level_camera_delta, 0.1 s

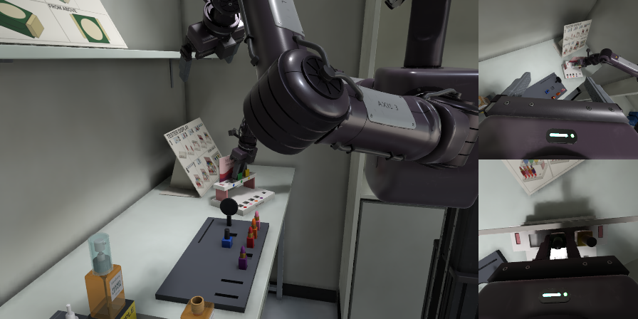R -9 447 1281, -27 94 21, 62 0 79, 27. L -72 15 774, -27 62 74, 78 -31 55, 110. Base. Camera 559, 0 29 96, 100 0 0

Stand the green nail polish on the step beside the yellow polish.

R500500500500500500511 L500500500500500500500 B500500500
